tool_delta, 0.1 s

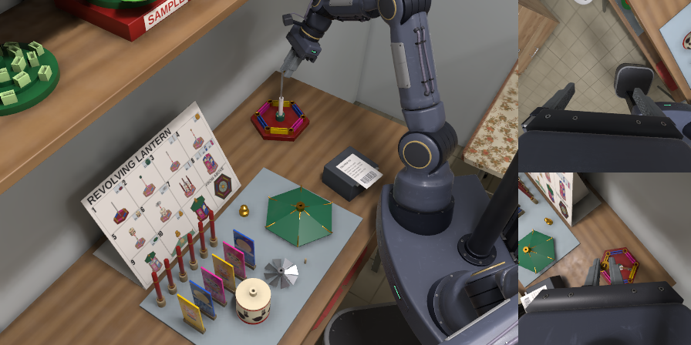R 91 998 1251, -46 87 -18, -37 0 93, 16. L 199 883 222, 0 100 0, -15 0 99, 110. Base. Camera 1257, 1 76 65, 100 -1 0

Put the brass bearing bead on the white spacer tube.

R497513499500500500484 L500500500500500500500 B500500500
